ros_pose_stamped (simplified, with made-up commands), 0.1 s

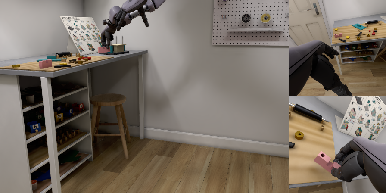R 263 -394 874, 1 0 -100, 51 -86 0, 11, tips 15 33 124, 22 60 125, 5 58 126, -11 40 61, -27 38 56. L 159 200 1003, -11 -40 -91, -98 21 3, 96, tips 15 12 123, 26 -105 124, 5 -106 125, -16 -106 122, -40 -102 103. Base. Camera 300 1420 998, -15 -96 -24, -99 15 -1
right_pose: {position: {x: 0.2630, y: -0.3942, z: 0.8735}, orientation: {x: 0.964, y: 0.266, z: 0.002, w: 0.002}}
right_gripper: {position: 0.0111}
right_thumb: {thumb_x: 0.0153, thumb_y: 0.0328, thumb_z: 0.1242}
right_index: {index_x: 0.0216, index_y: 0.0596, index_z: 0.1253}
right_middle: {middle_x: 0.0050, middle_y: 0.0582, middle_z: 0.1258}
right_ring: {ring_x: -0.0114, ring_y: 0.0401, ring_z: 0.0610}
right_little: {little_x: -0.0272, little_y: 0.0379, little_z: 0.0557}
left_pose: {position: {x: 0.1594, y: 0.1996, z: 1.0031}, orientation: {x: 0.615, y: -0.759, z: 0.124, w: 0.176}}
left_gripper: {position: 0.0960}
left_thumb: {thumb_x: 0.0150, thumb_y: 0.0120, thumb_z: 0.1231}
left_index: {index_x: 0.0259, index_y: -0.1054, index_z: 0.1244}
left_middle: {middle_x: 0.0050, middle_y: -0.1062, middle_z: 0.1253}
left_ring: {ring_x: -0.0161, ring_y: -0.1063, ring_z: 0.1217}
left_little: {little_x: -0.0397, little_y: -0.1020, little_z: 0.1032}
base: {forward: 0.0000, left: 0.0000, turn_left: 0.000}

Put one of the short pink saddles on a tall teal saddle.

right_pose: {position: {x: 0.2583, y: -0.4361, z: 0.8994}, orientation: {x: 0.987, y: 0.160, z: 0.002, w: 0.002}}
right_gripper: {position: 0.0000}
right_thumb: {thumb_x: 0.0172, thumb_y: 0.0542, thumb_z: 0.1164}
right_index: {index_x: 0.0205, index_y: 0.0492, index_z: 0.1217}
right_middle: {middle_x: 0.0050, middle_y: 0.0462, middle_z: 0.1205}
right_ring: {ring_x: -0.0114, ring_y: 0.0401, ring_z: 0.0594}
right_little: {little_x: -0.0271, little_y: 0.0379, little_z: 0.0549}
left_pose: {position: {x: 0.1595, y: 0.1991, z: 1.0030}, orientation: {x: 0.615, y: -0.759, z: 0.124, w: 0.176}}
base: {forward: -0.0001, left: -0.0001, turn_left: 0.000}
